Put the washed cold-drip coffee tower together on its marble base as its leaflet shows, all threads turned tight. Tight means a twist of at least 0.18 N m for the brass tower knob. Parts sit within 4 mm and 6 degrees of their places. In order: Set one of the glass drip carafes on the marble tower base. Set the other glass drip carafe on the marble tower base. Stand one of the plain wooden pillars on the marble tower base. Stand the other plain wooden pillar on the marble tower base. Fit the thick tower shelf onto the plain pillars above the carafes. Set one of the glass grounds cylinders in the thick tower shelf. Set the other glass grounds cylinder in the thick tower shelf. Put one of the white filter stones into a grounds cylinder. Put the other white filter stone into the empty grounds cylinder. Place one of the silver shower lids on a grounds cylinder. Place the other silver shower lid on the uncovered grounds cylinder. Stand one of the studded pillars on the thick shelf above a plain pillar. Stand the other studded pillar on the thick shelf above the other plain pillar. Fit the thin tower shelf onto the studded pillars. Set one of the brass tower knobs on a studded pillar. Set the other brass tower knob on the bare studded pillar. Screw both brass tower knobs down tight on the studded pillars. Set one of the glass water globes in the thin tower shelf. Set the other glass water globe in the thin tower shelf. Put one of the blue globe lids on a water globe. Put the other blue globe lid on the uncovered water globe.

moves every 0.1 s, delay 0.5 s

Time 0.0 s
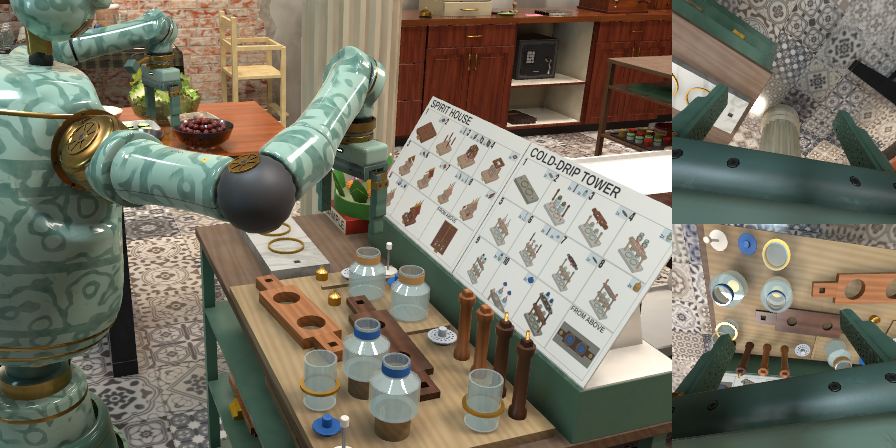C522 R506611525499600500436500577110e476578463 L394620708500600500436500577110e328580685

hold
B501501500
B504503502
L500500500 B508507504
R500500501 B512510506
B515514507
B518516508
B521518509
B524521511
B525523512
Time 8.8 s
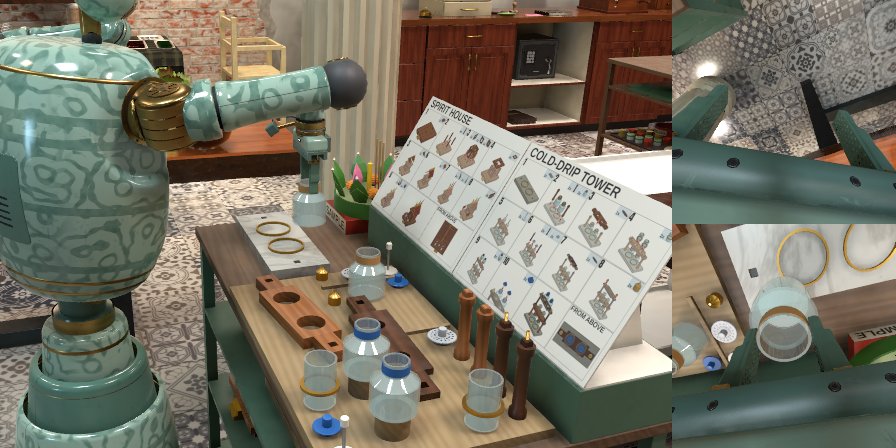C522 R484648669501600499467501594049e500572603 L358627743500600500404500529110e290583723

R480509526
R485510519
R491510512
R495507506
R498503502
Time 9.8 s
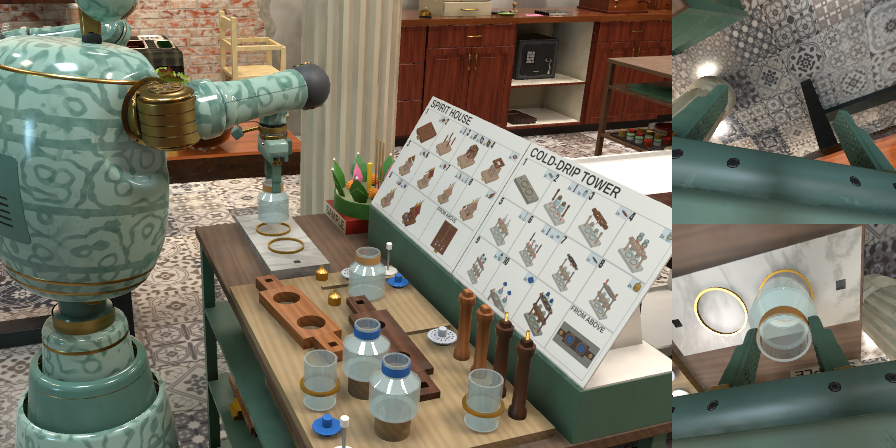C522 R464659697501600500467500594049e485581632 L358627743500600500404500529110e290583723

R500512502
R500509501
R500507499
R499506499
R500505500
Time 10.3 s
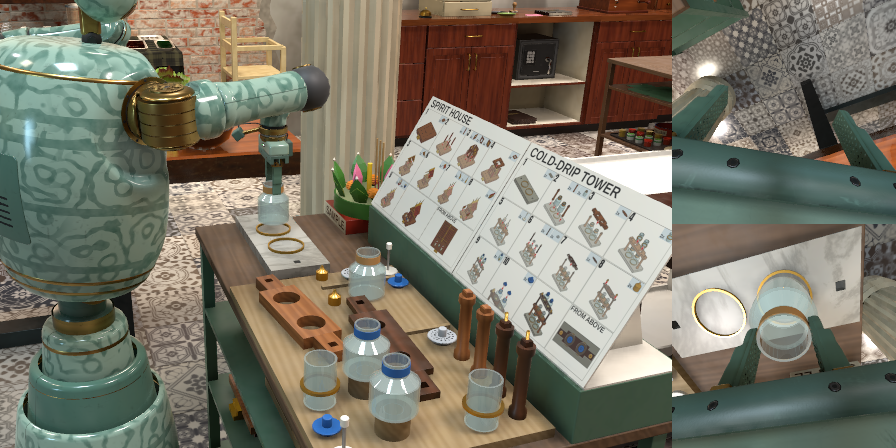C522 R464661697500600500467500594049e484583633 L357627743500600500404500529110e290583723

R500504500
R500502499
hold
hold
hold
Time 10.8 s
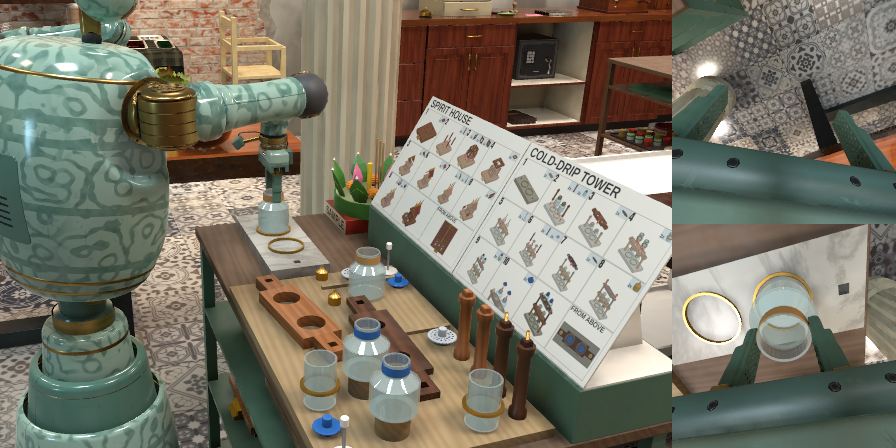C522 R464666698500600500467500594049e484586633 L358627743500600500404500529110e290583723

R500501499500500500514
hold
hold
hold
R499494500
R499486500
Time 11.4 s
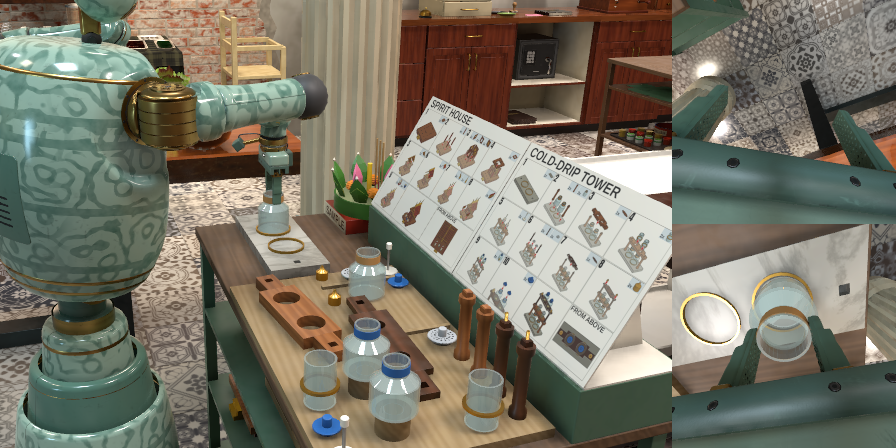C522 R464666698500600500467500594049e484586633 L357627743500600500404500529110e290583723

R503479495
R509476487
R516481477
R524490467
R529497460499500500504e525490463
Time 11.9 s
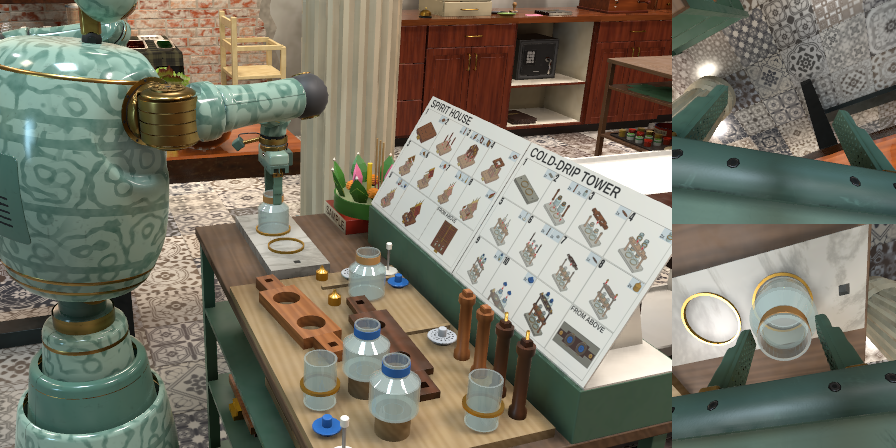C522 R464665698500600500467500594063e484586633 L358627743500600500404500529110e290583723

R530500457
R530500457
R530500457
R530499457
R531499457
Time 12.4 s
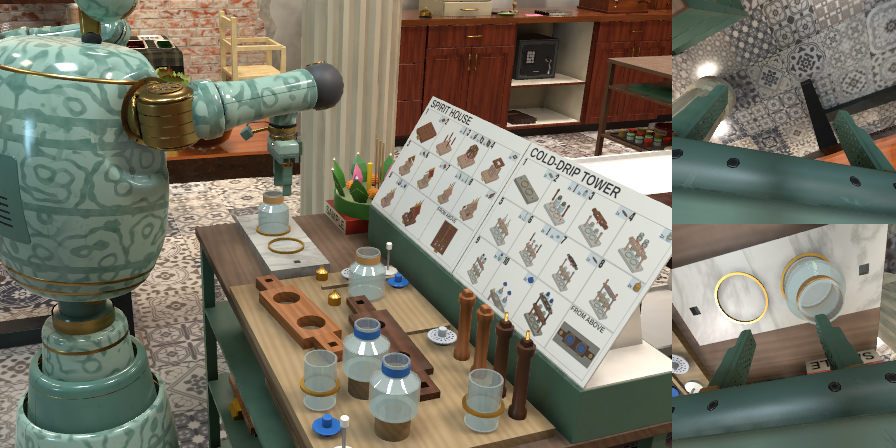C522 R472656686500600501467499594063e492578623 L358627743500600500404500529110e290583723

R530500458
R531500458
R530499458500500499500
R530499458
R530500457
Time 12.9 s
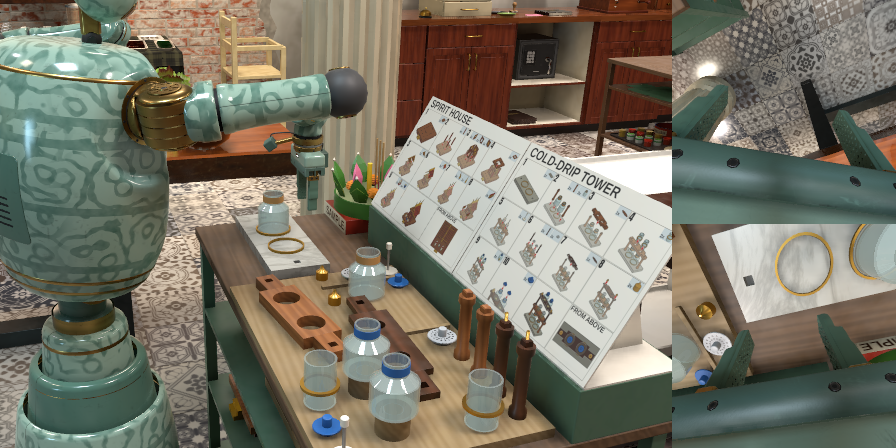C522 R489656660500600500467500594067e503576593 L358627743500600500404500529110e289583723

R530500459
R528499461
R525499465
R522500469
R518502475
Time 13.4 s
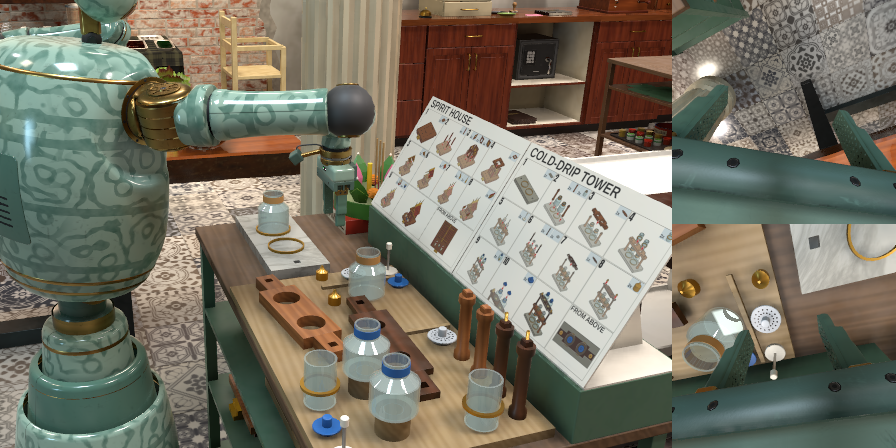C522 R503656638500600501467500594067e504578572 L358627743500600500404500529110e289583723

R514505481
R509507487
R504506493
R501503498
hold
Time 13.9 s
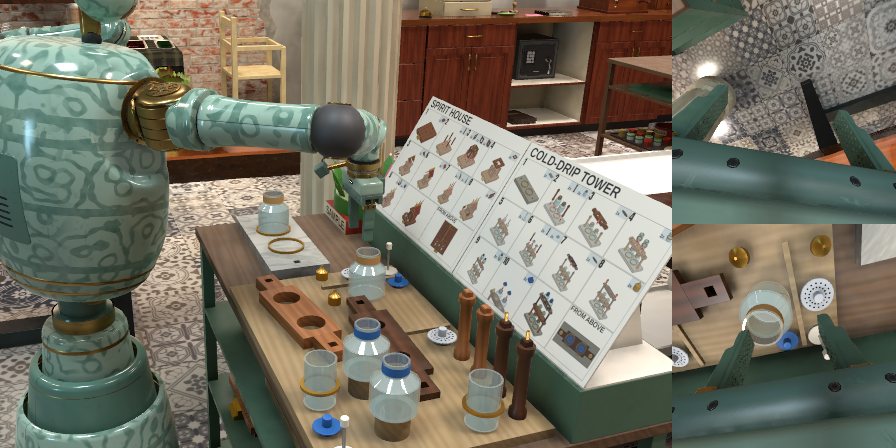C522 R516656618500600500467500594067e500582552 L358627743500600500404500529110e289583723

hold
hold
R500505500
R501512501
R501516501
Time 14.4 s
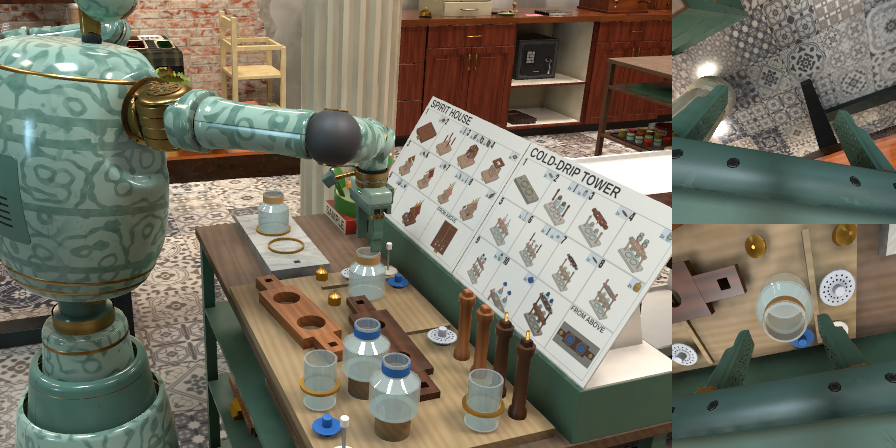C522 R519659614500600500467500594067e498583548 L358627743500600500404500529110e290583723

R500517500
R500513500
R499509500
Re501498503
hold
hold
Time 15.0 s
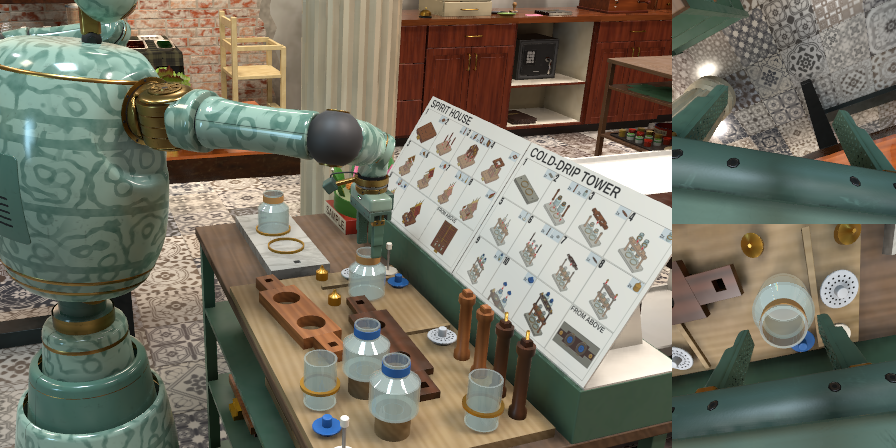C522 R519663614500600500467500594067e499584549 L358627743500600500404500529110e290583723

R500500499500500500478
hold
hold
hold
R499498500
